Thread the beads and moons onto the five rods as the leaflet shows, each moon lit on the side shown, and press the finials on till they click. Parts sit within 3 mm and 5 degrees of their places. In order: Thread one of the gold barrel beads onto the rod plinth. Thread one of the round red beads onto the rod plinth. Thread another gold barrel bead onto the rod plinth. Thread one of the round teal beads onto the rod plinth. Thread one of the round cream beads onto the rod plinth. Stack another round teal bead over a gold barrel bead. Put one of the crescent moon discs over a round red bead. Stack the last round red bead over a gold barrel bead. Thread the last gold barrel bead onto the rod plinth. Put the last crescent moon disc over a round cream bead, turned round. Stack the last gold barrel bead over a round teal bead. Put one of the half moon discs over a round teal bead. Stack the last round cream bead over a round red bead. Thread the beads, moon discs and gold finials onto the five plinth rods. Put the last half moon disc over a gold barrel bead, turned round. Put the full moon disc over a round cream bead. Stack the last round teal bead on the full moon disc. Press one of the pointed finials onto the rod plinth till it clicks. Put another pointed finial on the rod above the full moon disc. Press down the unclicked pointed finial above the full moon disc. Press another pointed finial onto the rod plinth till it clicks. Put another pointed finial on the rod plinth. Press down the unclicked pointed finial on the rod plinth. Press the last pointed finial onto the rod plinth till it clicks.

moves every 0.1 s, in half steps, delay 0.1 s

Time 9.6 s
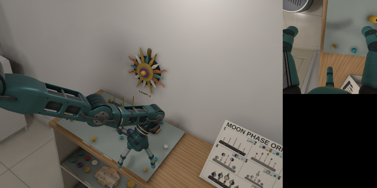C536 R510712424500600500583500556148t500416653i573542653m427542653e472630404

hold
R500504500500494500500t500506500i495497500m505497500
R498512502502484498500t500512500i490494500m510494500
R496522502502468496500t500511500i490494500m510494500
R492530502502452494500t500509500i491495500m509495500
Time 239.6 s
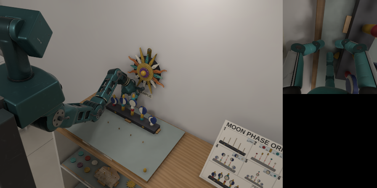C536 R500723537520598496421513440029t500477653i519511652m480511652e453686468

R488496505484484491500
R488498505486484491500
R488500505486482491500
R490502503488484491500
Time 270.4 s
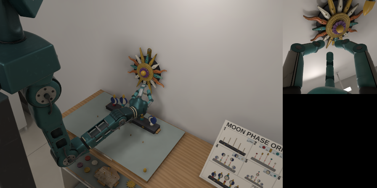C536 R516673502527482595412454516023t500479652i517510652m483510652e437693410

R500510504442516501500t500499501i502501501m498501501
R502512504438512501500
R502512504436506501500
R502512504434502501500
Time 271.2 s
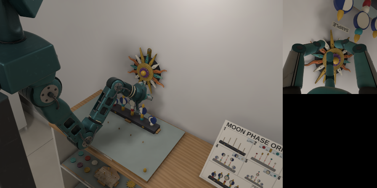C536 R517681503533563571414490550026t500479653i518511652m482510653e453685434

R502512508438478507500
R502514508439474509500
R504514506441472511500
R504514506443470515500
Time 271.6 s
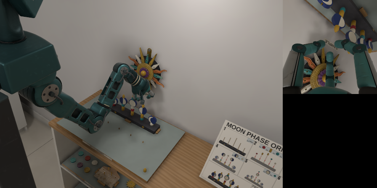C536 R517684504520590539407505536026t500479653i518511652m482510653e460674448

R504516506449468517500
R502516506455470516500
R502516504467476512500
R502514502480484509500
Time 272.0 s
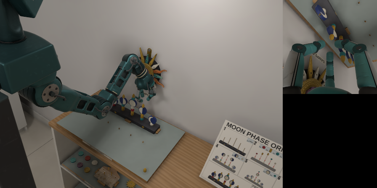C536 R517688504503600507401502512026t500479653i518511652m482510653e466664457

R502510500490492505500
hold
hold
hold
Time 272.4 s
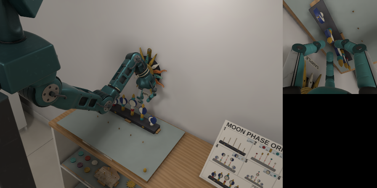C536 R517690504500600500400500507026t500479653i518511652m482510653e466663458

R498514500
R498526500
R500536500
R500536500502502498500
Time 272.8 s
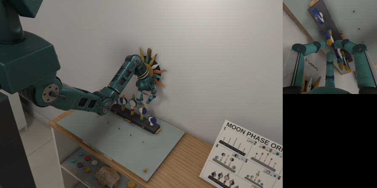C536 R517693504500600500400500507026t500479653i518511652m482510653e466664457

R500528500
R500516500
R500506500
hold
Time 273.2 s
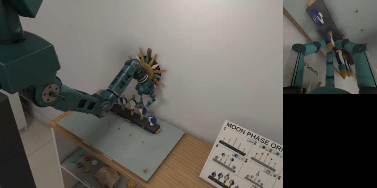C536 R517699504500600501400500508026t500479653i518511652m482510653e465666455

Rt500503500i498499500m503499500
R500500500t500506500i493496500m504497500
Ri494496500
Rt500506500m505497500
Rt500505500i496498500m505497500
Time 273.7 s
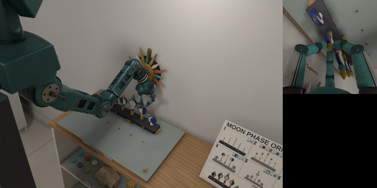C536 R517699504500600501400500508016t500484653i514508653m485509653e464666455

Rt500503498i496498498m504498498
Rt500508495i489494493m510494493
Rt500513492i483490489m516491489
Rt500513493m516491490
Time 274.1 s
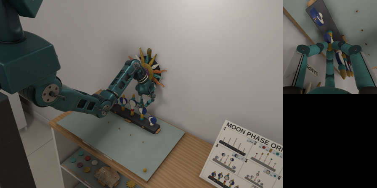C536 R517699504500600501400500508010t500487652i511506652m488507652e464666455

Rt500509496i489493494m511493494
hold
hold
R500502500m512493493
R500508500
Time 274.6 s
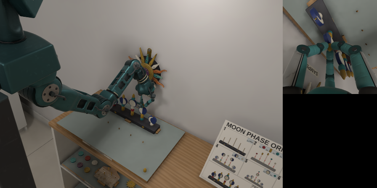C536 R517699504500600501400500508009t500487652i511506652m488507652e464666455

R500512500
R500514500t500510495i487493493
R500518500498500502500t500512494i486491491m514491491
R500522500t500513493i484490490m516490490
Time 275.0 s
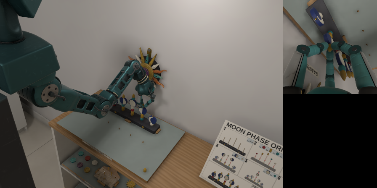C536 R517699504501600501400501508009t500487652i511506651m488507651e464666455

R500526500i483490489
R500530500t500513493m517490490
R502502504500500500500
R502502502
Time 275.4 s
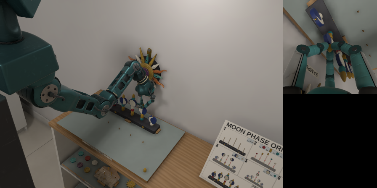C536 R517700504501600501400501508009t500487651i510506651m488507651e464666455

R502506502
hold
hold
hold
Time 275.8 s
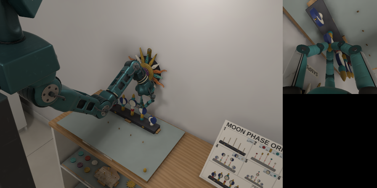C536 R517700504501600501400501508009t500487651i510506651m489507651e464667455

R500504502498500502500t500512494i485491491m515491491
Rt500505498i494496497m506496497
R500502500t500499500i501500500m499500500
R500498500t500499500
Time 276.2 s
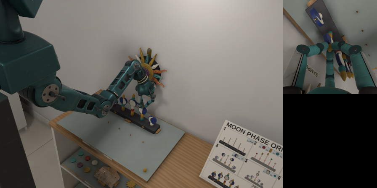C536 R517699504500600500400500507011t500486652i511507651m488507652e464666455

R500484500t500498500i501501500m499501500
R500468496t500498500i502501500m498501500
R499466476t500496500i504503500m496502500
R498476454t500496500i505503500m496502500
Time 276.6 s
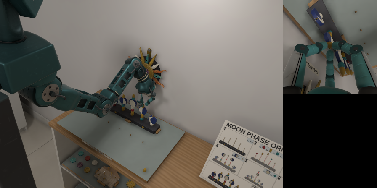C536 R517694502500600500400500507016t500483652i513508651m485508652e465666455

R497492434t500496501i504503501m497502501
R500504420m498501501
R503516408i502501501
R503522402t500499500m499501500
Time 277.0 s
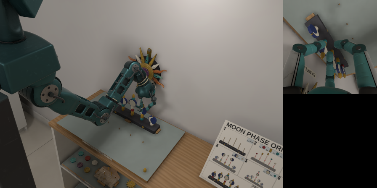C536 R517695486500600501400500508024t500479653i517510652m483510653e464674445

R503528400
R505532400
R507536402
R509538402
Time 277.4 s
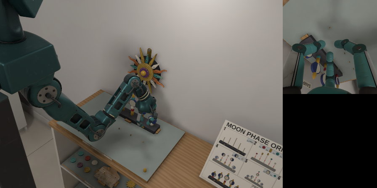C536 R518701464500600501400500507025t500479653i518510652m482511652e460683431

R509538402
R509538402
R507538402
R507538402
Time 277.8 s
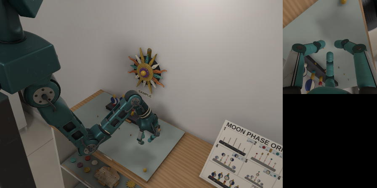C536 R520708446500600500400500507026t500479653i518510652m482511652e456688421

R507540404
R507542410
R504540432
R502534456
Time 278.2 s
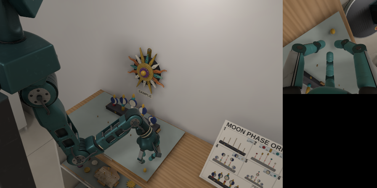C536 R522717426500600501400500508026t500479653i518510652m482511652e450691410

R501520480
R500508494
hold
hold
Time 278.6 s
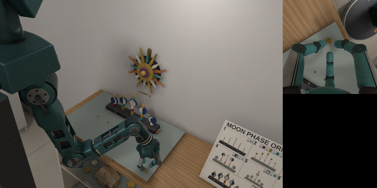C536 R522721422500600500400500507026t500479653i518510652m482511652e447692408

R500510502
R500524502
R500532502500498500500
R502532502t500503500i498499500m502499500
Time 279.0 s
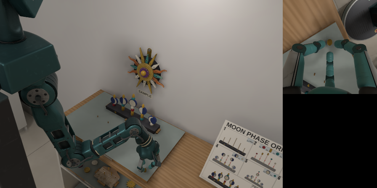C536 R522725423500600500400500507026t500479653i518510652m482511652e445692408

R500526500t500505500i496498500m507496500
R500516500t500505500m504498500
R500508500t500505500i496497500m505497500
Rt500505500i496497500m504497500
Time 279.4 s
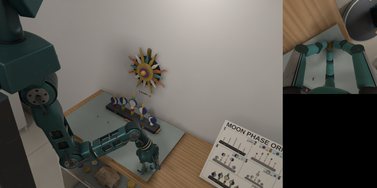C536 R522729423500600500400500507015t500484653i514508653m486508653e444693407

Rt500504500i496497500
Rt500503498i496497497m504497497
R500496502t500508495i489494493m511494493
R501482510t500511493i485492490m515492490
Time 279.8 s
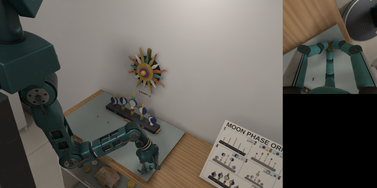C536 R522729423500600500400500507010t500487652i512507652m489507652e444693407

R503466522t500512493i484491490m516491490
R507460552498502500500t500512493i483490489m517490489
R512460583498504500500
R513462599500504500500t500512494
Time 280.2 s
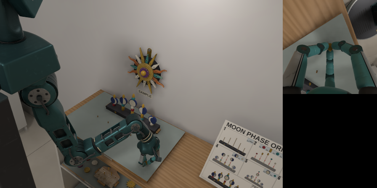C536 R523721433501600499400501508009t500488651i512507651m489506652e450691412

R515466601
R515468601500504502500
R513466601
R513466601502504500500
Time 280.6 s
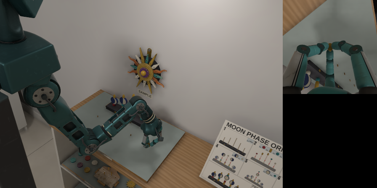C536 R526714455500600499401500511009t500488651i512507651m489506652e460685424

R513468601502504500500
R515468601500504500500
R513466601
R513466601500504500500
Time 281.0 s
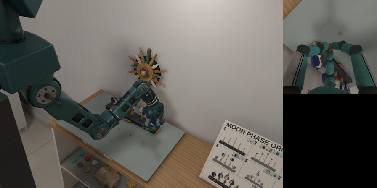C536 R529708474500600499401500513009t500488651i512507651m489506652e466679435

R513470597
R510478581502502498500
R507486556502502498500
R505494528
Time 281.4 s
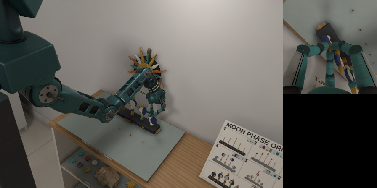C536 R531702494500600499401500515009t500488651i512507651m489506652e472665451

R501498510
hold
hold
hold
R500504498
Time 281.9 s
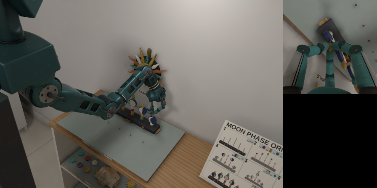C536 R531702495500600500401500516009t500488651i512507651m489506652e472665451

R502510498
R502512496
R500512498
R500512500
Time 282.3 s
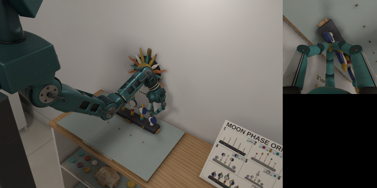C536 R532704495500600500401500516009t500488651i512507651m489506652e472665451

R500512500
R500512500
R500510500
R500510500
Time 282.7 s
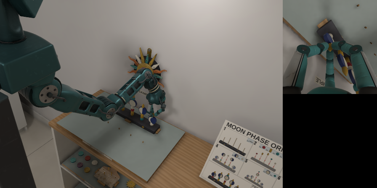C536 R532706495500600500401500516009t500488651i512507651m489506652e471666450

R500512500
R500514500
R500518498
R500522500
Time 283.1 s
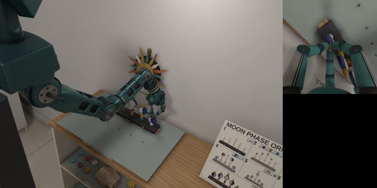C536 R532707495501600500401501516009t500488651i512507651m489506651e471666450

R500526500
R502502500
R502500500
R502504500500500500500
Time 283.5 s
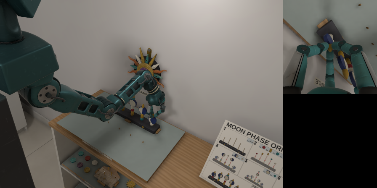C536 R531707495501600500401501516009t500488651i512507651m489506651e471666450

hold
hold
hold
R500502500t500507497i490494495m510494495
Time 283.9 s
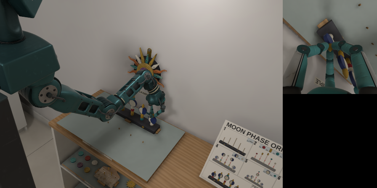C536 R532707495501600500401501516009t500488651i512507651m489506651e471666450

R500500498t500501500i499499500m501499500
Rt500499500i501500500m499500500
R500498498t500499500i501501500m499501500
R500484498t500498499i502501499m499501499
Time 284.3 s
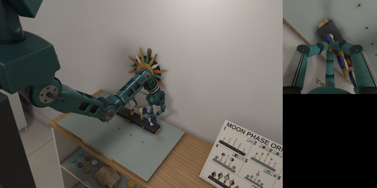C536 R531707495501600500401501516013t500486652i513508652m487507652e471666450

R494468492t500497499m498501499
R476468469t500491500i507504500m493504500
R453480443500500502500t500486501i512507501m488507501
R435488435t500482501i516509501m484509501
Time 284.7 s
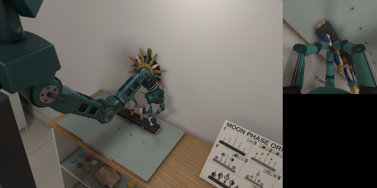C536 R527702488500600500401500516028t500478652i519511651m481511652e468671446

R425494440t500484501i514508501m486508501
R421498450
R422500456m495503500
R438502465
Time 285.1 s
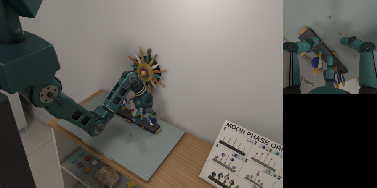C536 R511701477501600501401500516058t500462653i532519652m468519653e458681438

R457506474
R479504487
hold
hold
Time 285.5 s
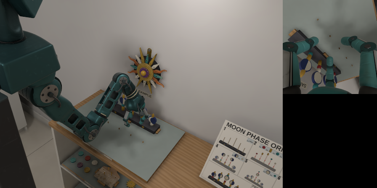C536 R505701473500600500401500516060t500462653i533519652m467519653e454684435

hold
R500500500
hold
hold
